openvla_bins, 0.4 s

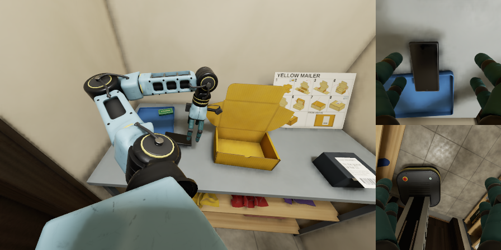R 412 336 112, -1 76 65, 37 60 -71, 112, tips 18 -66 131, 19 66 131, -19 66 131, -19 -66 131. L 23 20 547, -16 76 64, -4 64 -77, 90, tips 19 53 131, 19 -53 131, -19 -53 131, -19 54 131. Base. Head 68 41. Camera 1309, 0 -76 -65

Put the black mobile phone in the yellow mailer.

128 128 128 128 128 128 255 128 128 128 128 128 128 128 128 128 128 128 128 104 147 163 129 123 131 205 128 128 128 128 128 128 128 128 128 128 128 128 128 128 128 128 128
